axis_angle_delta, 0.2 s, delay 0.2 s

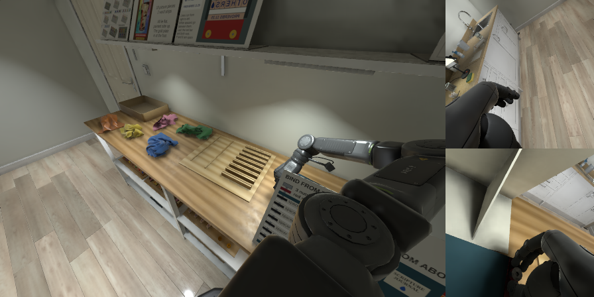R 164 -533 64, 0 0 -100, 20 98 0, 20, tips 15 28 124, 24 63 125, 6 63 125, -10 42 56, -22 42 51. L 276 381 343, 0 0 -100, -87 -50 0, 96, tips 15 12 123, 21 -106 124, 4 -106 125, -13 -107 122, -28 -104 102. Base. Head -43 39. Camera 51 -60 618, 57 -53 -62, -68 -73 0

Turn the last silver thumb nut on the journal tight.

right position: 0.1 0.0 0.0; rotation: -0.01 0.01 1.00 41.3; gripper: 2.3; thumb: 0.0 -0.1 0.0; index: 0.0 0.2 0.0; middle: 0.0 0.3 0.0; ring: 0.0 -0.2 0.3; little: 0.0 -0.2 0.4
left position: 0.0 0.0 0.0
base: 0.0 0.0 0.0
head: 0.2 0.0
